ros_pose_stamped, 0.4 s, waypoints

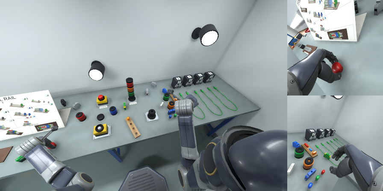R 424 -380 1012, 31 -15 -94, 36 -90 26, 28, tips 15 26 124, 24 68 125, 7 69 125, -10 40 66, -21 39 59. L 446 527 828, 0 0 -100, -64 -77 0, 36, tips 15 -20 125, 24 -71 126, 6 -71 125, -10 -40 66, -21 -39 60. Base. Camera 110 -19 1517, 66 -17 -73, -25 -97 0
right_pose: {position: {x: 0.4241, y: -0.3801, z: 1.0121}, orientation: {x: 0.964, y: 0.202, z: 0.137, w: 0.108}}
right_gripper: {position: 0.0276}
right_thumb: {thumb_x: 0.0149, thumb_y: 0.0257, thumb_z: 0.1242}
right_index: {index_x: 0.0238, index_y: 0.0682, index_z: 0.1251}
right_middle: {middle_x: 0.0065, middle_y: 0.0685, middle_z: 0.1253}
right_ring: {ring_x: -0.0096, ring_y: 0.0401, ring_z: 0.0660}
right_little: {little_x: -0.0213, little_y: 0.0388, little_z: 0.0595}
left_pose: {position: {x: 0.4464, y: 0.5268, z: 0.8285}, orientation: {x: 0.940, y: -0.342, z: 0.000, w: 0.000}}
left_gripper: {position: 0.0357}
left_thumb: {thumb_x: 0.0151, thumb_y: -0.0199, thumb_z: 0.1247}
left_index: {index_x: 0.0239, index_y: -0.0706, index_z: 0.1255}
left_middle: {middle_x: 0.0063, middle_y: -0.0707, middle_z: 0.1254}
left_ring: {ring_x: -0.0096, ring_y: -0.0403, ring_z: 0.0664}
left_little: {little_x: -0.0212, little_y: -0.0391, little_z: 0.0595}
base: {forward: 0.0000, left: 0.0000, turn_left: 0.000}

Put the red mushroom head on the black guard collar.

right_pose: {position: {x: 0.4237, y: -0.3803, z: 1.0122}, orientation: {x: 0.964, y: 0.202, z: 0.137, w: 0.107}}
right_gripper: {position: 0.0274}
right_thumb: {thumb_x: 0.0149, thumb_y: 0.0256, thumb_z: 0.1242}
right_index: {index_x: 0.0234, index_y: 0.0683, index_z: 0.1246}
right_middle: {middle_x: 0.0065, middle_y: 0.0678, middle_z: 0.1245}
right_ring: {ring_x: -0.0097, ring_y: 0.0402, ring_z: 0.0656}
right_little: {little_x: -0.0211, little_y: 0.0388, little_z: 0.0595}
left_pose: {position: {x: 0.4463, y: 0.5268, z: 0.8284}, orientation: {x: 0.940, y: -0.342, z: -0.001, w: 0.000}}
left_gripper: {position: 0.0189}
left_thumb: {thumb_x: 0.0161, thumb_y: -0.0342, thumb_z: 0.1222}
left_index: {index_x: 0.0229, index_y: -0.0649, index_z: 0.1243}
left_middle: {middle_x: 0.0063, middle_y: -0.0655, middle_z: 0.1235}
left_ring: {ring_x: -0.0096, ring_y: -0.0403, ring_z: 0.0633}
left_little: {little_x: -0.0212, little_y: -0.0391, little_z: 0.0575}
